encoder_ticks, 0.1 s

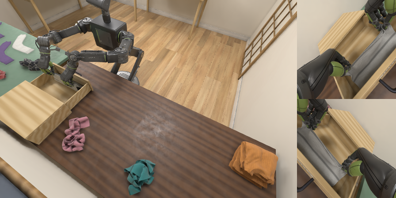R joints 82 30 -59 86 60 -84 31, 599 -116 120, 1 0 -100, 95 31 1, 0, tips 17 40 125, 22 53 126, 8 51 125, -12 47 121, -27 48 109. L joints 105 29 -95 84 79 -63 41, 601 79 120, 1 0 -100, -95 32 -1, 0, tips 17 -44 124, 22 -54 127, 2 -48 124, -13 -47 122, -27 -49 110. Torso joints 245. Base. Camera 907 853 886, -51 -23 -83, -48 88 5
2976,2384,1373,3029,2726,1094,2400,0,17,40,125,22,53,126,8,51,125,-12,47,121,-27,48,109,3239,2377,965,3003,2947,1326,2512,0,17,-44,124,22,-54,127,2,-48,124,-13,-47,122,-27,-49,110,245,0,0,2048

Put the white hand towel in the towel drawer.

2973,2361,1364,2968,2725,1109,2368,0,22,82,100,18,25,112,5,39,119,-12,47,121,-27,49,109,3220,2353,960,2946,2959,1338,2477,0,21,-83,99,18,-25,112,5,-40,119,-13,-47,122,-28,-50,110,245,0,0,2048
